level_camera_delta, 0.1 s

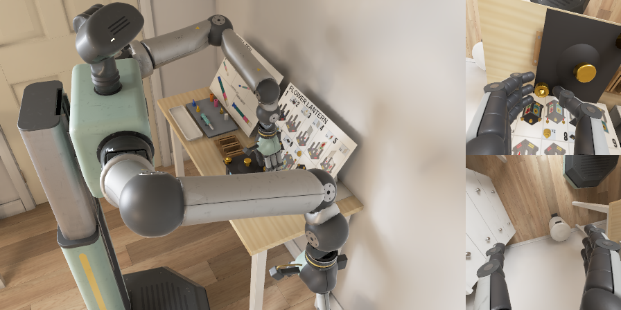R 165 855 491, 0 100 0, -24 0 97, 126, tips 0 -75 145, 23 74 147, 0 74 147, -23 74 147. L 112 1056 1109, 1 100 -1, -53 2 85, 31, tips 0 25 145, 23 -23 147, 0 -24 146, -23 -24 146. Base. Camera 1209, 0 67 74, 100 0 0

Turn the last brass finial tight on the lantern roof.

R500500500500500500500 L500502497500451500501t500500500i500500500m500500500r500500500 B500500500
